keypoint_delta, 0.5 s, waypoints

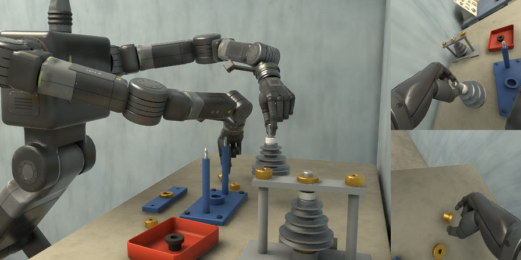R 92 321 1304, 2 100 -5, -12 5 99, 31, tips 15 15 124, 15 79 125, 6 43 74, -10 40 66, -21 39 60. L 191 169 1076, 1 100 -9, -16 9 98, 1, tips 17 -37 124, 16 -60 125, 7 -45 63, -10 -43 56, -22 -42 51. Base. Camera 1168, 0 15 99, 100 1 0

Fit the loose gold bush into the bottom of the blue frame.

R500522501499501504500501495t500500500i500500500m500500500r500500499l500500500 L499494499502499498500500507t506459475i509539476m500500500r500500500l500500500 B500500500
